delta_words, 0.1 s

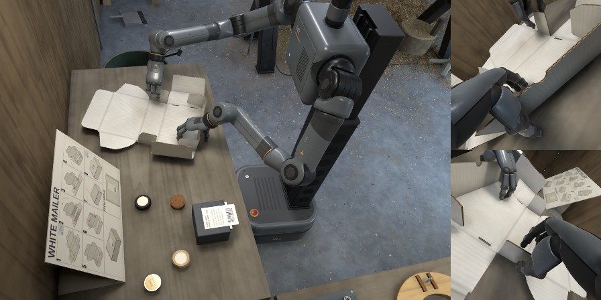R -191 1038 1097, -7 100 0, -8 0 -100, 16, tips 16 23 124, 25 69 125, 6 44 75, -13 41 66. L -19 1088 904, -3 100 -1, 98 3 -20, 88, tips 18 3 123, 29 -101 125, 6 -102 124, -18 -102 121. Base. Camera 1105, 8 79 61, 99 -10 0

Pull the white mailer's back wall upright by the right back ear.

R right 0 close 1t499500500i500500500m500500500r500500500 L down 2 tipright 1 close 1t499500500i500500500m500500500r500500500 B500500500
